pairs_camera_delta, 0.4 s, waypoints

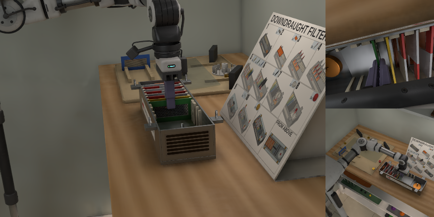R 19 -13 1225, 7 95 31, -15 -29 94, 3. Base. Camera 1232, -6 -95 -30

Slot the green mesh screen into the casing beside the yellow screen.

position x=+0 y=+0 z=+0 grip=+10
